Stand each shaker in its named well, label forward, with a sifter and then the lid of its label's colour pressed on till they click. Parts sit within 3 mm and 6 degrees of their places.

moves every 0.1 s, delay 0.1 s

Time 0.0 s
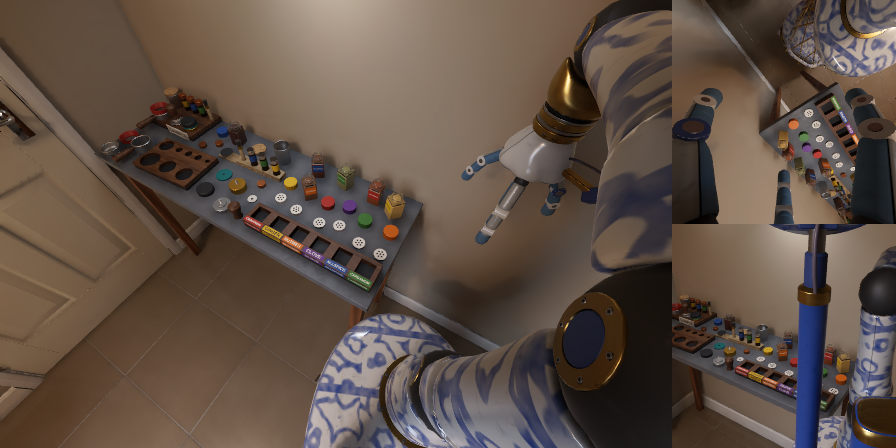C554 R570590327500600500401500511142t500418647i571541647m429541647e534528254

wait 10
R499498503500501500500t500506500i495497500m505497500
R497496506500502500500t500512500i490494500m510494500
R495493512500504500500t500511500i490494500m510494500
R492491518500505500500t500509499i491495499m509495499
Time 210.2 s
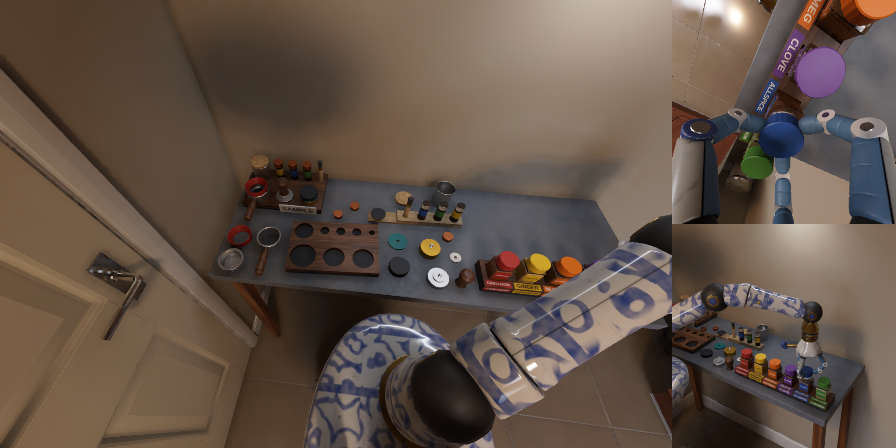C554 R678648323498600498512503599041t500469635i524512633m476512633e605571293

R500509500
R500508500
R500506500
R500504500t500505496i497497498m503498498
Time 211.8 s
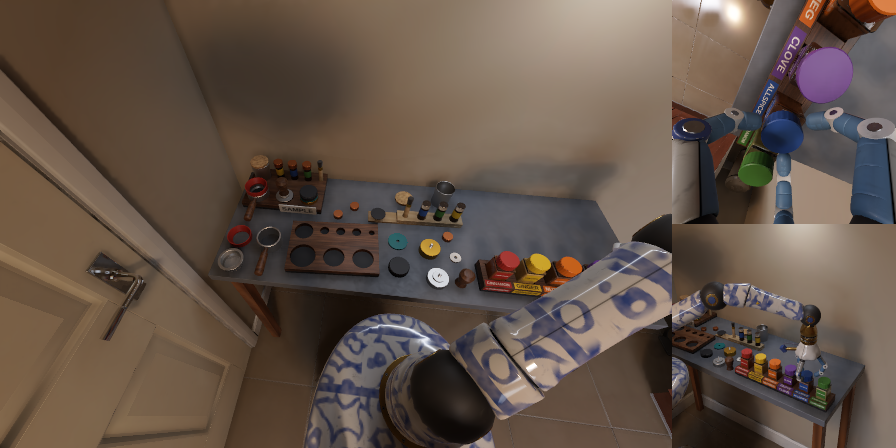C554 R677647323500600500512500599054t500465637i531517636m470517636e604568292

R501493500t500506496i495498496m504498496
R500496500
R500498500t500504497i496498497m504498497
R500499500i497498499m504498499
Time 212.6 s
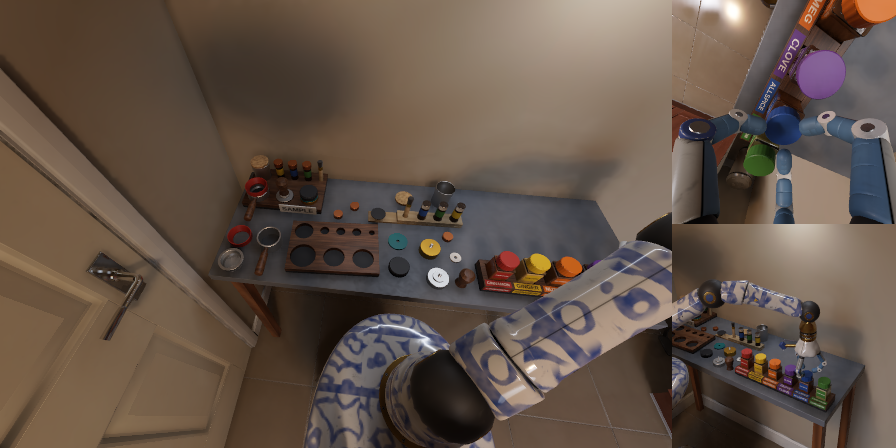C554 R677646323500600500512500599036t500472633i522512632m478513632e603567292

Rt500505500i496498500m504497500
Rt500505500i496498500m504497500
Rt500504500i496498500m504497500
Rt500504500i496498500m504498500
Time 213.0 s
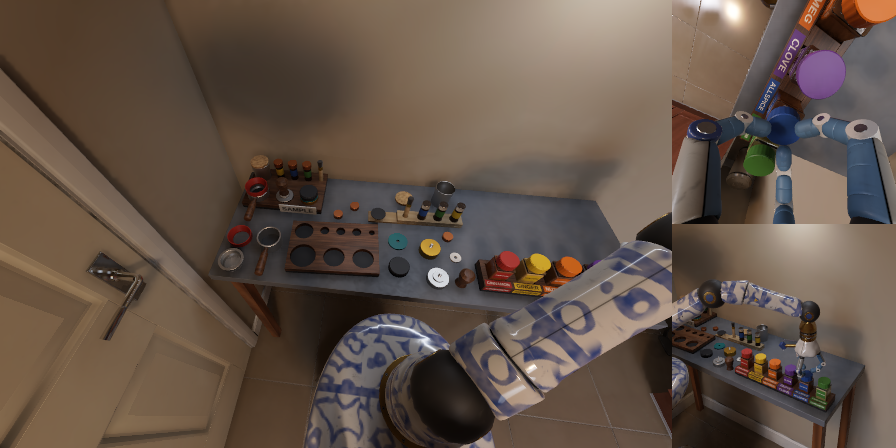C554 R677646323500600500512500599026t500477633i518510632m483510632e603567292

Rt500504500i496497500m504498500
R500501500t500504500i496497500m504498500
R500502500t500504500i496497500m504498500
R500503500t500504500i496498500m504498500
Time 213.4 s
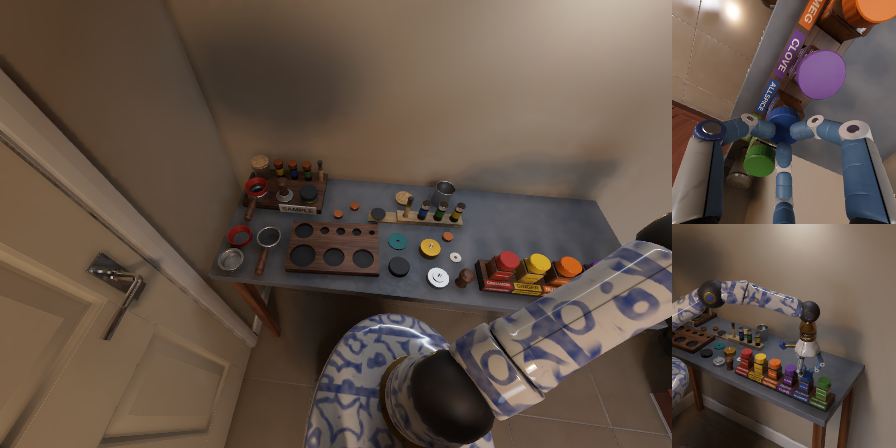C554 R677646323500600500512500599016t500482633i513507633m487507632e603568292

R500505500t500505500i496498500m504498500
R500507500t500505500i496498500m504497500
R501510501t500505500i496498500m504497500
R501513501t500504500i496498500m504498500
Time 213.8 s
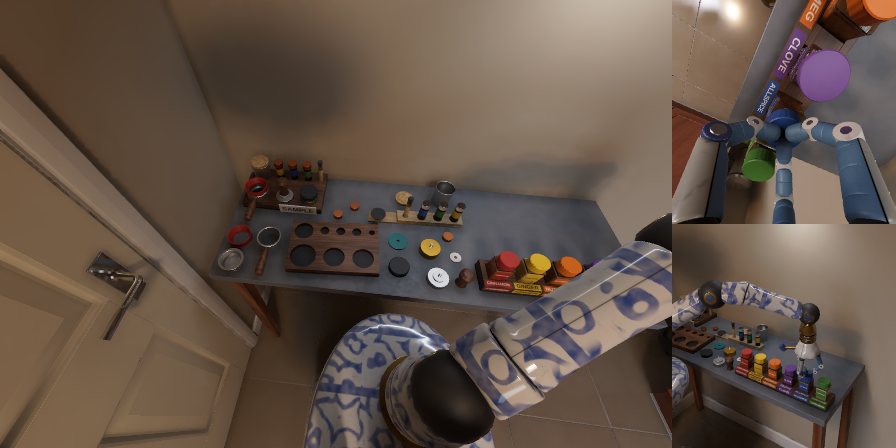C554 R678648323500600500512500599002t500489632i508504632m493504631e604568292

R501517501t500504501i496498501m504498501
R501518500
R501520500t500503501
hold
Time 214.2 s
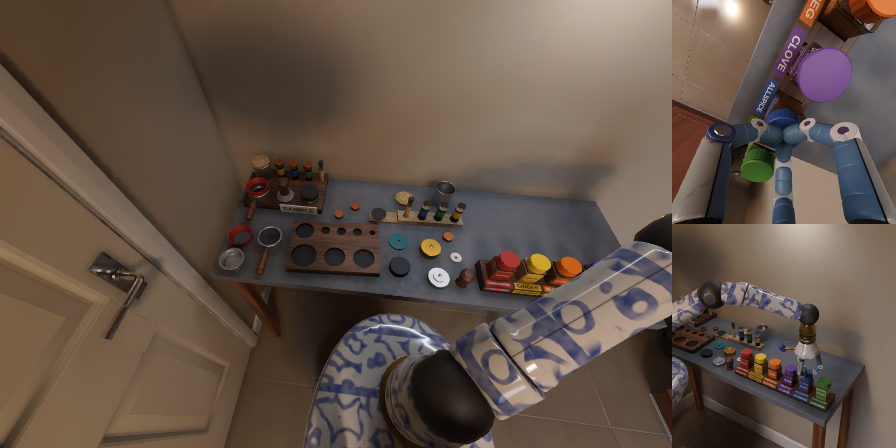C554 R679649323501600500512500599001t500491631i508504631m493504631e605568293

hold
R501514500
R500507500t500496501i504503501m495503501
R500501500t500488501i510507501m489507501
R499493499t500480503i517511501m482511501
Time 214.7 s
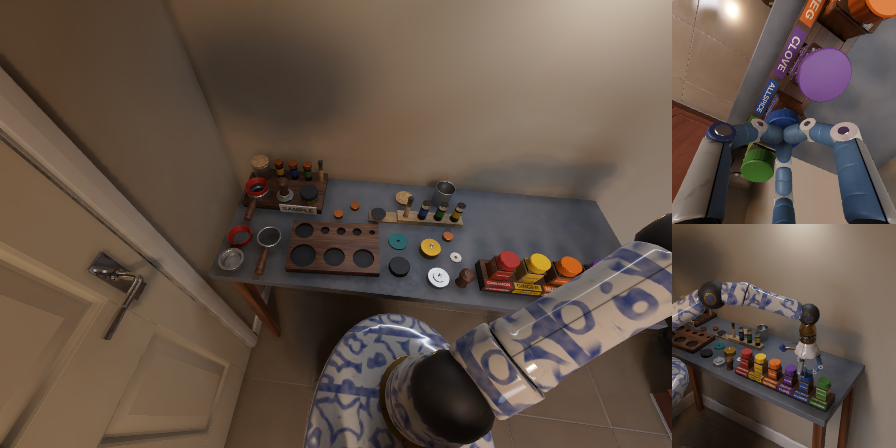C554 R677648323500600500512500599006t500488631i510505631m491505631e604568292

R499481499t500474501i523514501m477514501
R499471498t500482503i518510504m482510504
R499467495t500489507i514507511m486508511
R499465490t500493511i509505512m491505512
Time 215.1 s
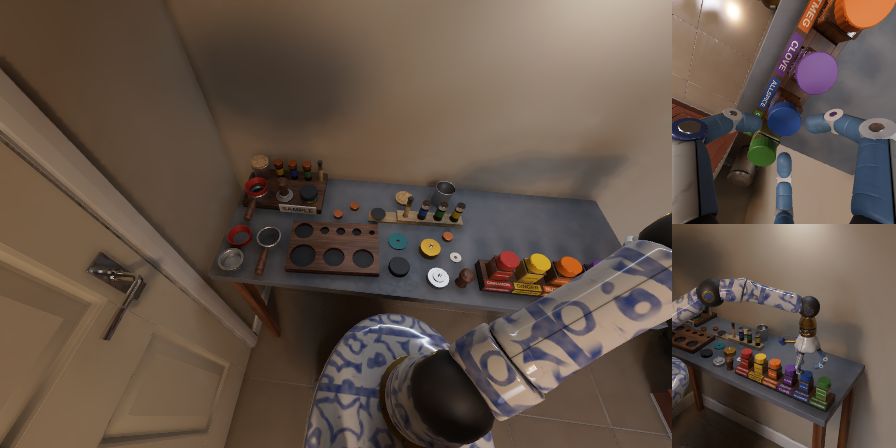C554 R677638322500600500512500599060t500462636i533519637m467519637e602565291

R498465484m496502508
R497467477i501501503
R496472469
R495479465500500500500
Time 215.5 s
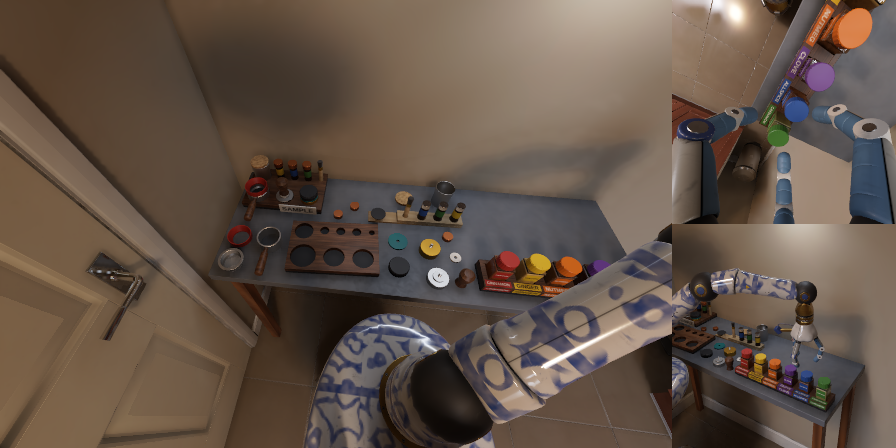C554 R676624312500600500512500599070t500458645i538522645m463522645e599558285

R496487463t500499500
R496495465t500499501
R497501471
R497504477
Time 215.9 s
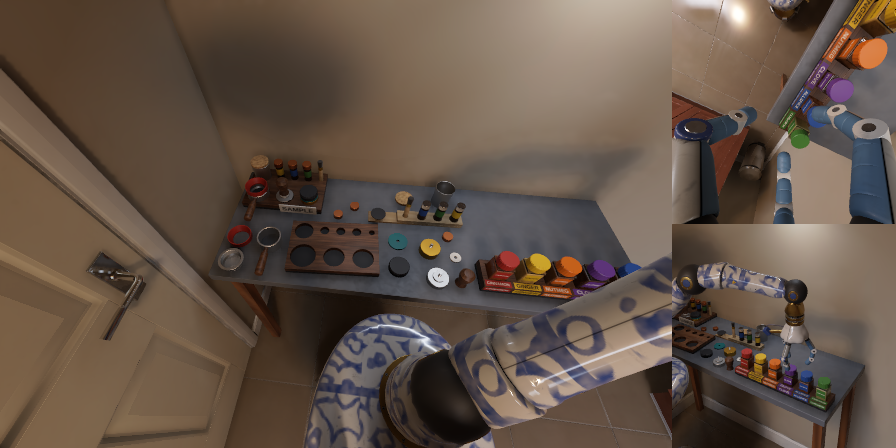C554 R674621298500600500512500599070t500457645i538522645m463521645e595551278

R498504485
R499502490
hold
hold
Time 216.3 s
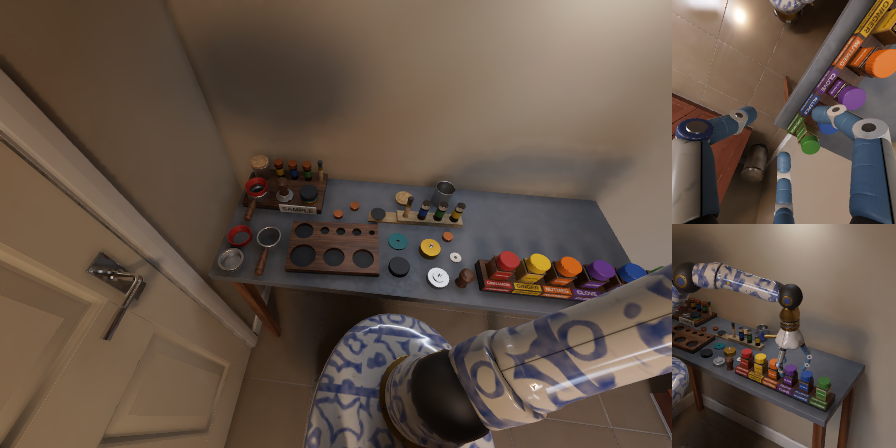C554 R674622293500600500512500599070t500457646i538522645m463521645e594550276

hold
hold
hold
hold
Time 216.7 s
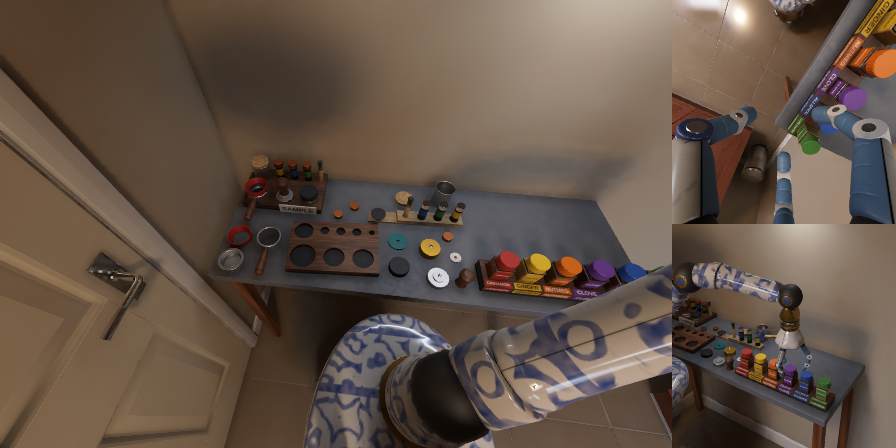C554 R674622293500600500512500599070t500457646i538522645m463521645e594550276

hold
hold
hold
hold
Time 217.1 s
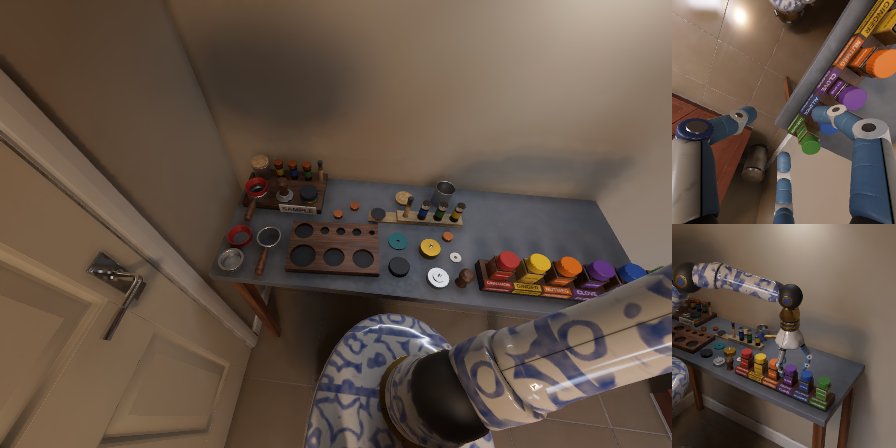C554 R674622293500600500512500599070t500457646i538522645m463521645e594550276

done
